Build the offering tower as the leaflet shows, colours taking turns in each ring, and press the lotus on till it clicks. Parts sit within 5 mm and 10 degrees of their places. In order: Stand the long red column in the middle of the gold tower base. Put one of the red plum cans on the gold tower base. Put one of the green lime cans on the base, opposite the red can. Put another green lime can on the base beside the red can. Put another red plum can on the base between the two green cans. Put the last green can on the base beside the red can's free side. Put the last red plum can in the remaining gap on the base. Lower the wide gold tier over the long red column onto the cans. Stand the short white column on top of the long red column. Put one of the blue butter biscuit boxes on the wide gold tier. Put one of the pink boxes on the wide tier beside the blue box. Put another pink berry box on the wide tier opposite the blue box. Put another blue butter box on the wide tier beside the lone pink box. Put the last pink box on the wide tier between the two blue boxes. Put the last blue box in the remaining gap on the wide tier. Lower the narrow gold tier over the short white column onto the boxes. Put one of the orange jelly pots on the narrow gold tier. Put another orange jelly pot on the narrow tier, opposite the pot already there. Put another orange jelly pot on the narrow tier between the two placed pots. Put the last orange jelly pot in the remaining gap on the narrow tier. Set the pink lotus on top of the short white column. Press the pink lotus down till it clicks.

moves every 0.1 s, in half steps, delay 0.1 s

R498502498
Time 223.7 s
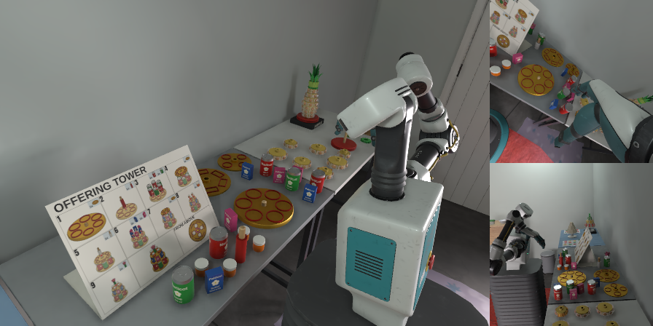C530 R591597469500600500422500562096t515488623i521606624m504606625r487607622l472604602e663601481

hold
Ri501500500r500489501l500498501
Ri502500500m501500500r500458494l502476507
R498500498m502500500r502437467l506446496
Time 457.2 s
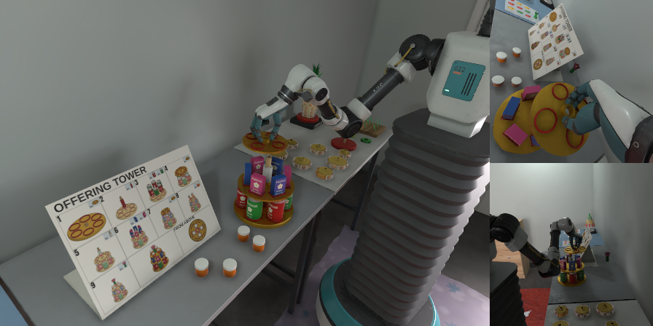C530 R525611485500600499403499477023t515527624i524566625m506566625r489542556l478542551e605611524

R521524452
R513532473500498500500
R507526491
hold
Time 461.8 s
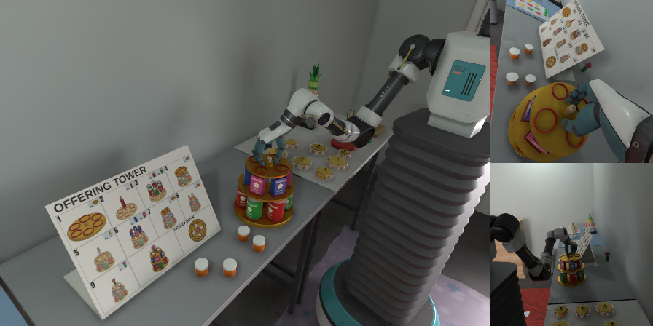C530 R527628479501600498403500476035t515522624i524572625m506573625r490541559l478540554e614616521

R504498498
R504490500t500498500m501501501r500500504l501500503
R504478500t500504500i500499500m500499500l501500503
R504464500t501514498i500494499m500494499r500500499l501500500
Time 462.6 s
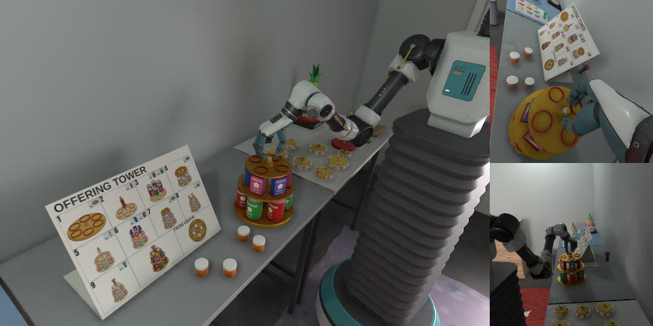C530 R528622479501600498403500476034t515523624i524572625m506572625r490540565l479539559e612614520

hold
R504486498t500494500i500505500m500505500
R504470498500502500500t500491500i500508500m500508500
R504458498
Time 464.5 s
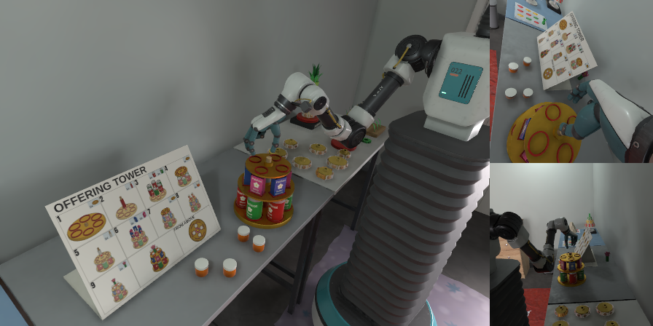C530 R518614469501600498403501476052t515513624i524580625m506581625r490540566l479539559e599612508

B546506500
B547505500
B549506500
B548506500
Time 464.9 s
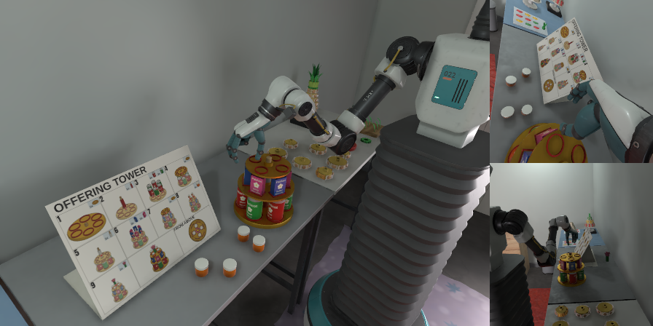C530 R504614455501600498403501476052t515513624i524580625m506581625r490540566l479539559e585612493

B546506500
B542505500
B540504500
B533504500
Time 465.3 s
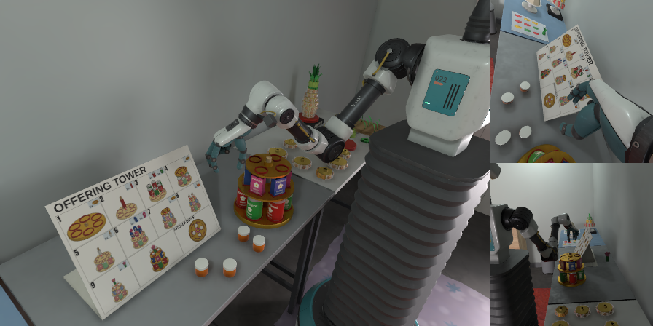C530 R492614442501600498403501476052t515513624i524580625m506581625r490540566l479539559e573612481

B525503500
B519502500
B511501500
hold
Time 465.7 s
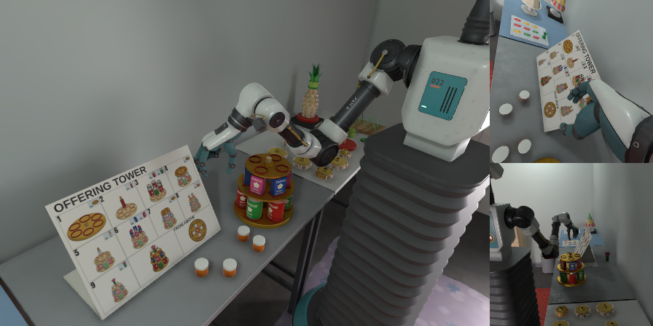C530 R486614435501600498403501476052t515513624i524580625m506581625r490540566l479539559e567612475

hold
hold
hold
hold
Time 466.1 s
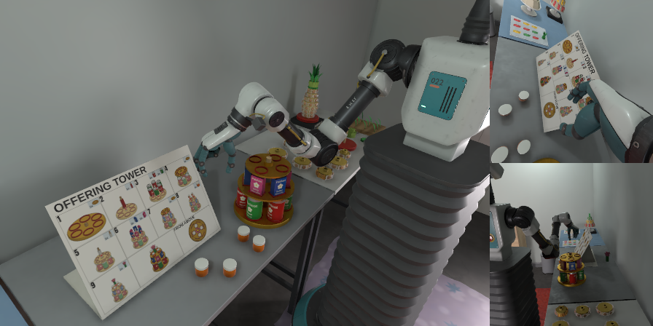C530 R487614436501600498403501476052t515513624i524580625m506581625r490540566l479539559e567612475

hold
hold
hold
hold
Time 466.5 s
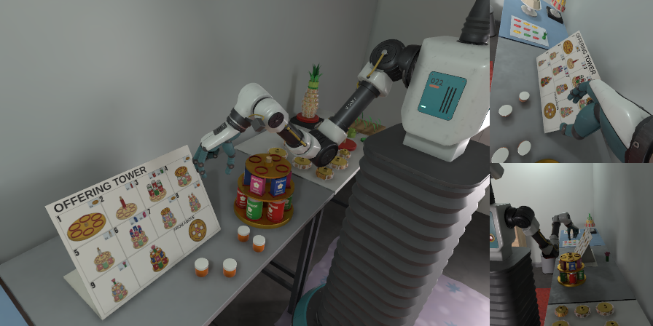C530 R486614436501600498403501476052t515513624i524580625m506581625r490540566l479539559e567612475

hold
hold
R503510492500496500500
R500522482500490500500
R497546464500480500500
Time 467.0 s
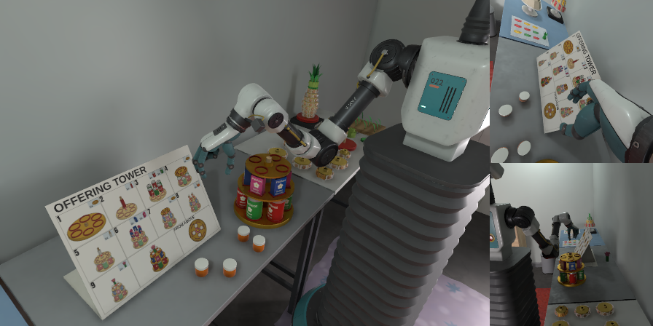C530 R486616435501600498404501473052t515513624i524580625m506581625r490540566l479539559e568612474

R493564449500472502500
R492580437500464502500
R490584433500462502500
R490588431500460502500
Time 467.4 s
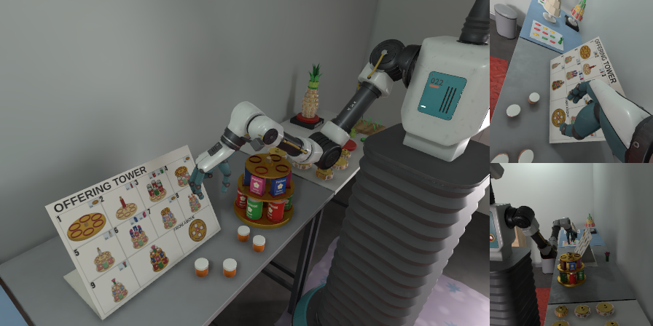C530 R484627426502600499410501457052t515513624i524580625m506581625r490540566l479539559e570613472

R490588431500460502500
R490590433500460502500
R490592433500462502500
R492590439500466504500
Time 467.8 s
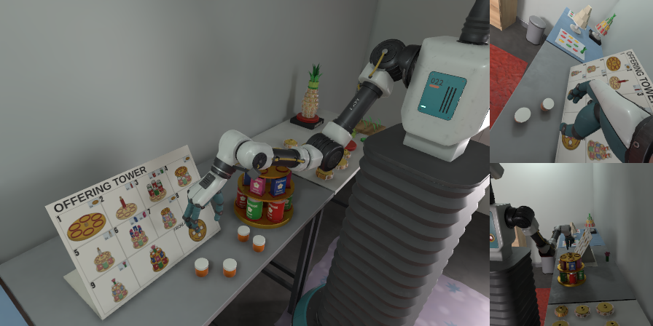C530 R482646411502600500426501433052t515513624i524580625m506581625r490540566l479539559e569610465

R493584447500470504500
R497568464500478502500
R500548478500488502500
R503524492500494502500
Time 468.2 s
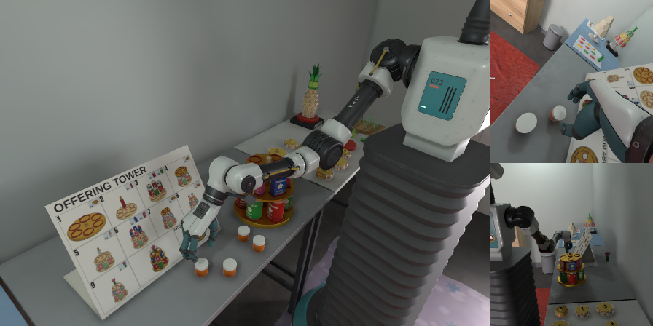C530 R480660403501600500437501422052t515513624i524580625m506581625r490540566l479539559e565605459

hold
hold
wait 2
R502524500
R502548500500502500500
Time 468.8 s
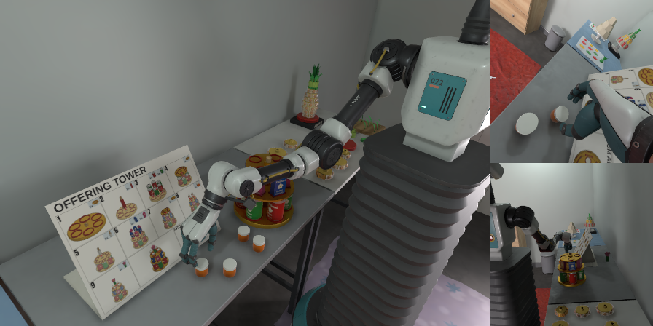C530 R480661403500600500438500422052t515513624i524580625m506581625r490540566l479539559e565605459

R504560500
R504550500
R504528500
R506512501
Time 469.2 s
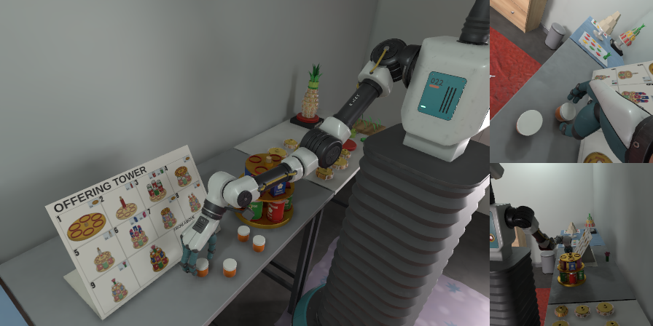C530 R480671403501600500437500422052t515513624i524580625m506581625r490540566l479539559e563602457

hold
hold
hold
Rt500506500i500495500m500495500
hold
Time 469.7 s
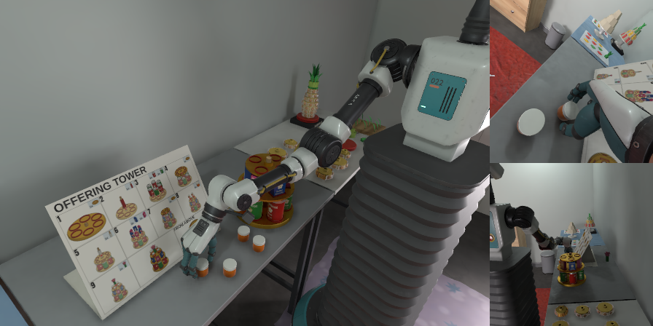C530 R480671403500600500437500422052t515513624i524580625m506581625r490540566l479539559e564602457

Rt500505500i500495500m500495500
Rt500504500i500495500m500495500
Rt500503500i500495500m500495500
Rt500503500i500495500m500495500
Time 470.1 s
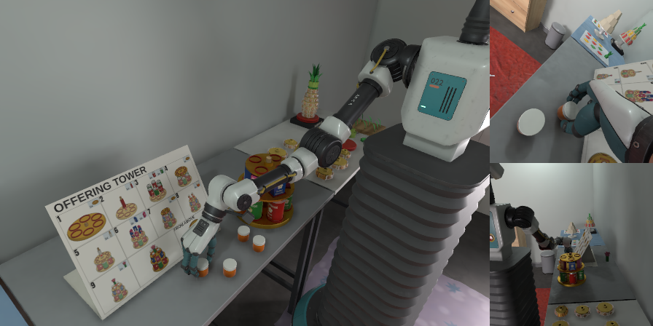C530 R480671403500600500437500422037t515520624i524572625m506573625r490540566l479539559e564602457

Rt500503500i500495500m500495500
Rt500504500i500495500m500495500
Rt500499500i499500500m500495500
Rt500502500i499499500m500499500
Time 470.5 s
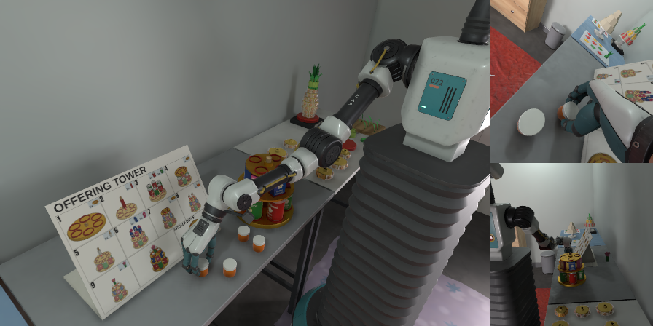C530 R480671403500600500437500422031t515521624i524568626m506568626r490540566l479539559e564602457

Rt500508499i499497499m500498499r500500499l500500499
Rt501510498i500496499r500500497l501500497
R506492505500498500500
R509478511500492500500t501509498i500495499m500496498r500500497l501500497
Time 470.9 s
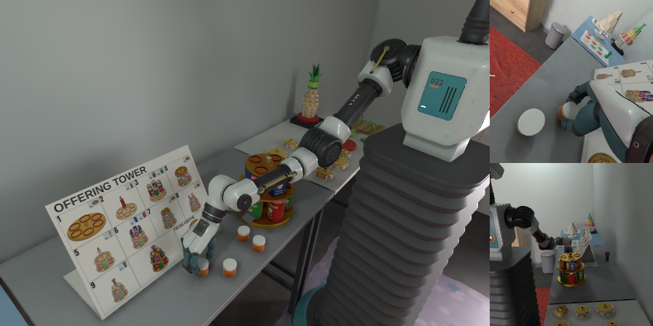C530 R480671403500600500438500422030t515523624i524568625m506568626r490540563l479539557e564602457

R518460524498484500500i499494499m500495498r500500497
R530444541498472500500l500500498
R539434554500462500500t500509499r500500497l500500498
R541430560500456500500t501511498m500495498l500501498
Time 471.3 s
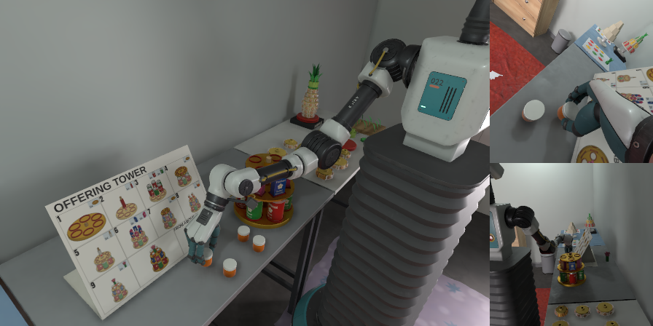C530 R484662410500600499450499413029t515523624i524567625m507567625r490540560l479539554e567609467

R543432560500454498500t501512498i499493499m500494499r500501497l500501498
R542434562500454498500l500501498
R542436562500454498500
R542438562500454498500i499494498r499501499l500501499
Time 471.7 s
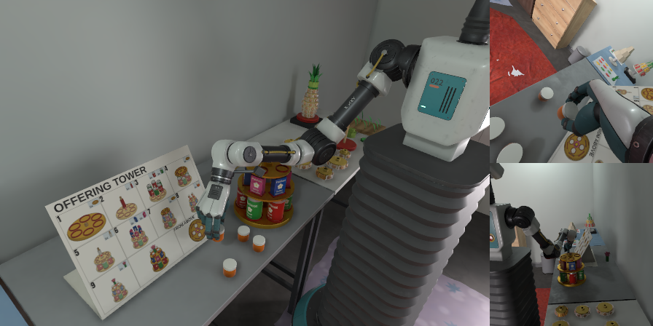C530 R491650421500600499477500403029t515523624i524567626m507567626r490541557l479541552e566612480

R542440562500454498500
R542440562500456498500
R542442562500456498500m499495498r500501499
R542440562500456498500
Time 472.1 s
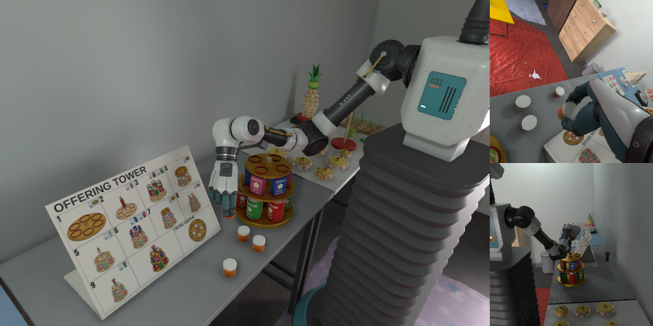C530 R499638433500600500506500400029t515523624i524567625m506567626r490542556l478541551e562610494

R542442562500454498500
R540442562500454500500
R540446562500456500500
R540448562500456498500
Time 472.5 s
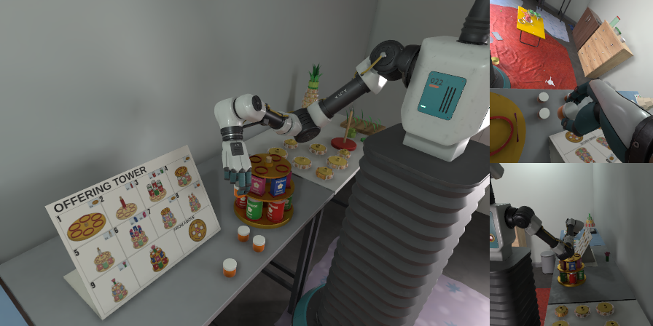C530 R505629443500600500531500405029t515523624i523567625m506567625r490542556l478541551e559606505

R542450562500456498500
R540454562500456498500
R542458562500456498500
R540462562500456498500
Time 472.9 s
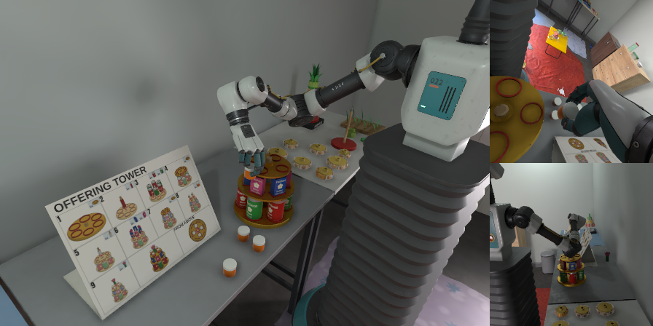C530 R513619456500600500560500420029t515523624i523567625m506567625r490542556l478541551e555595521

R541474560500456498500
R537490556500460498500
R532508545500468500500
R521524530500480500500
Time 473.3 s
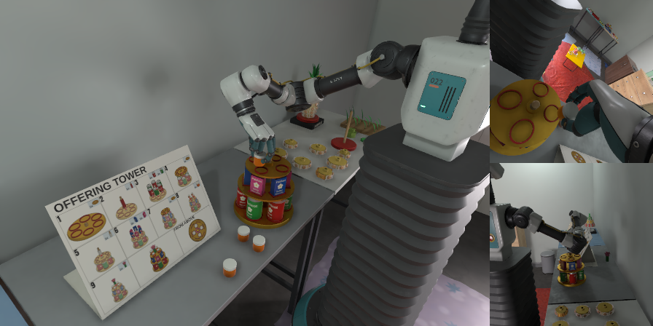C530 R520616466500600501578500438029t515523624i523567625m506567625r490542556l478541551e555587531

R513528515500490500500
R506518505
hold
hold
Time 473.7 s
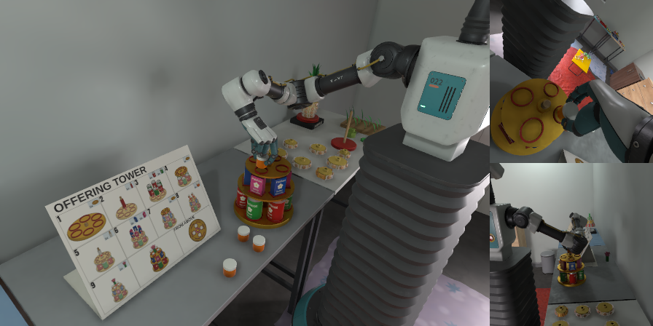C530 R521620468501600501581500442029t515523624i523567625m506567625r490542556l478541551e556587532

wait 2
R504504498502500502500
R504508496504502502500
R507510495504502502500
R506512497
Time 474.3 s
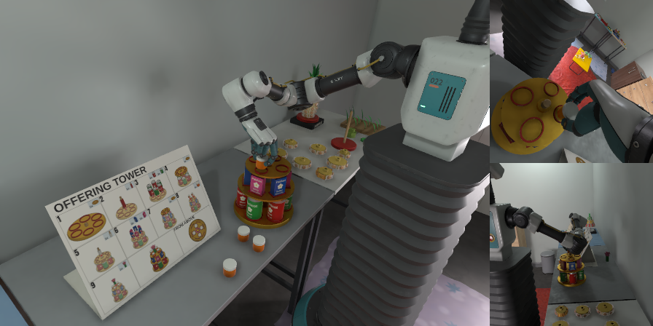C530 R521621468500600502581502441029t515523624i523567625m506567625r490542556l478541551e556589531

R504512498
R504512500
R504512500
R504512500
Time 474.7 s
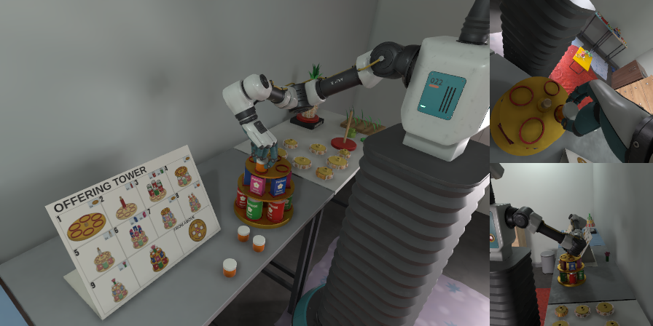C530 R521623468499600502581502441029t515523624i523567625m506567625r490542556l478541551e557590531

hold
hold
hold
Rt501509498i499495499m500496498
Rt500503500i500498500m500499500
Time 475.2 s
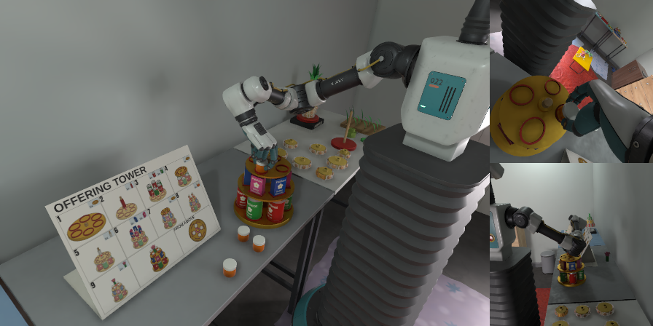C530 R521624468499600502581502441029t515523624i523567625m506567625r490542556l478541551e557591530

Rt500499500i500501500m500501500
Rt500497500i500503500m500503500
Rt500495500i500505500m500505500
Rt500489500i500512500m500513500r500500503l500499502
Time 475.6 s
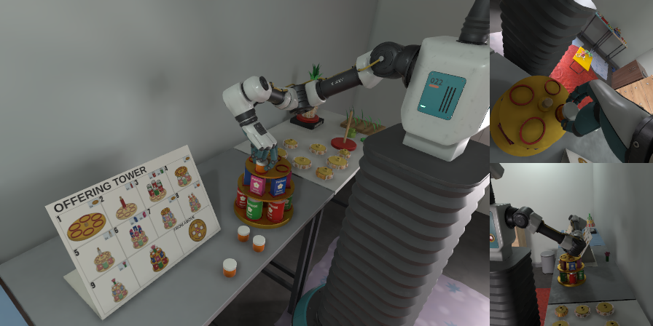C530 R521624468499600502581502441034t515520625i523570626m506569625r490542556l478541551e557591530

R504502500t500493500m500511500r500499504l501498505
Rt500497500r500500505l500499504
Rm500501500r500499504
Rr500500503l500500502
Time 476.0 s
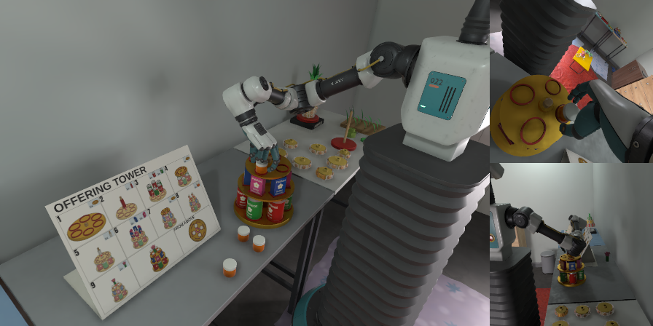C530 R521624468499600502581502441053t515513625i524581626m506581626r490542561l478540555e557591531

R502498498
R504486496r500500502
R507470493500502500500l500500502
R510452479500506500500r500500502
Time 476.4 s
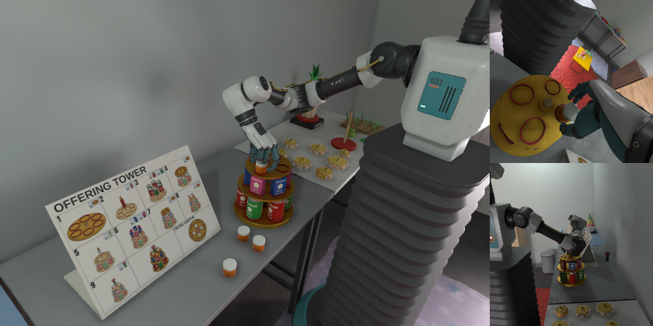C530 R521623467500600502580502441052t515513625i524581626m506580626r490541564l478540557e557590531

R514444459500512500500r500499501
R518456433500520500500r500499501l501500501
R520476412500524500500r500499501
R516500395500530500500l501499501
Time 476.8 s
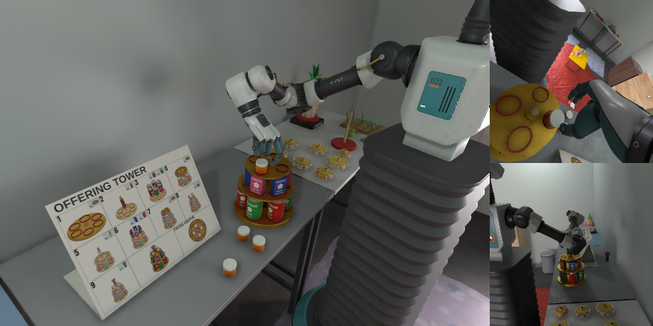C530 R523614459500600503575502434052t515513625i524581626m506580626r490540566l478540559e555594523

R509516386498532500500
R497530387498534502500
R486540390498534502500
R476548397500534502500
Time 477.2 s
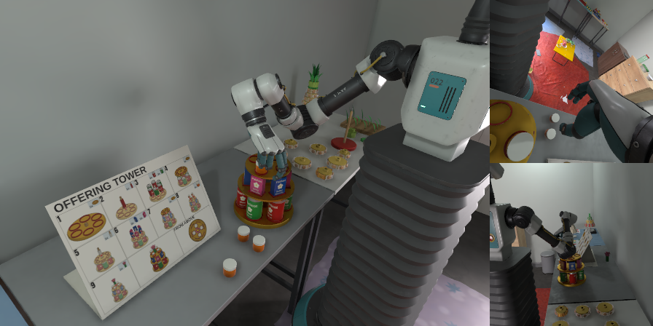C530 R524617438500600502559501420052t515513625i524581626m506580626r490540566l479539560e560608497

R465554404500532502500
R456560409500530502500
R448566417500530502500
R443572426498528502500
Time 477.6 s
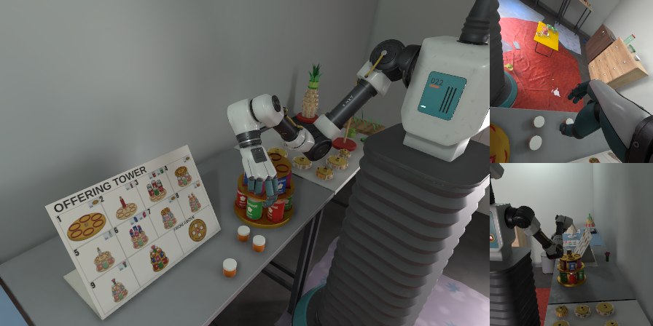C530 R517627420501600502542501409052t515513625i524581626m506580626r490540566l479539560e565611476

R440578436498526504500
R443586446498522504500
R448592455500520504500
R457600468500516504500
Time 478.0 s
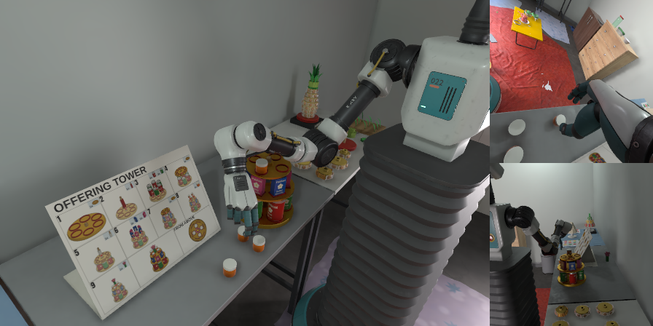C530 R506641408502600501527500404052t515513625i524581626m506580626r490540566l479539560e565607466

R468600477500512504500
R479586490
R490560499
R498532504
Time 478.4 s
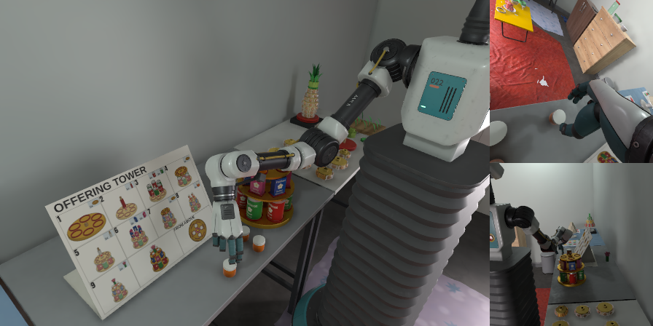C530 R500657403502600501520501402052t515513625i524581626m506580626r490540566l479539560e563604462

hold
hold
hold
R502524502
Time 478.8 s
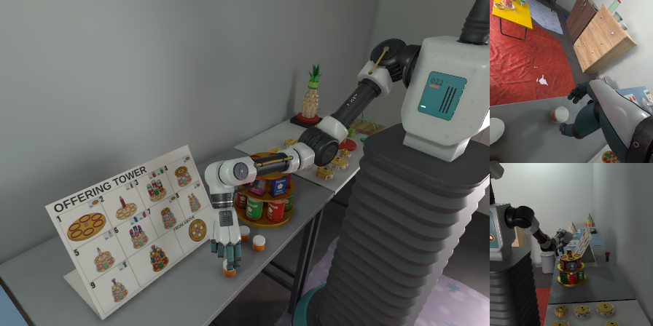C530 R500661403500600501520500402052t515513625i524581626m506580626r490540566l479539560e563604462

R502548504498500502500
R504560504
R504550502
R504530500
